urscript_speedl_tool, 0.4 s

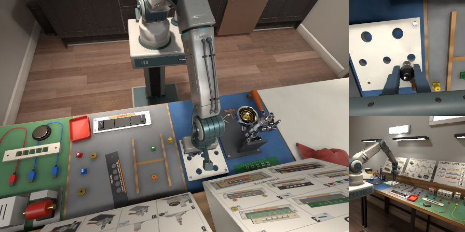R 114 625 202, -1 100 -1, -98 -1 -19, 24. Base. Camera 707, 5 87 50, 100 -6 0

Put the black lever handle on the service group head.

speedl(in_tool([-0.032, -0.133, -0.188, 0.02, 0.00, -0.02]), a=5)
rq_move(222)
set_base([0.000, 0.000, 0.000])
